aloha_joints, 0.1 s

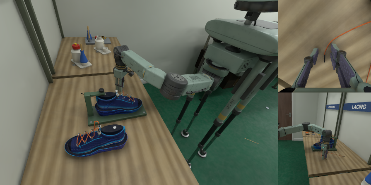R joints -13 102 88 94 78 91 150, 667 -307 18, 1 0 -100, 77 63 0, 34. Torso joints 603. Base. Camera 954 359 577, -43 -64 -64, -87 48 10
[-0.224, 1.781, 1.534, 1.633, 1.362, 1.591, 2.613, 0.28, 0.603, 0.000, 0.000, 0.000]

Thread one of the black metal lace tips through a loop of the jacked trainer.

[-0.219, 1.772, 1.545, 1.628, 1.366, 1.587, 2.615, 0.20, 0.602, 0.000, 0.000, 0.000]
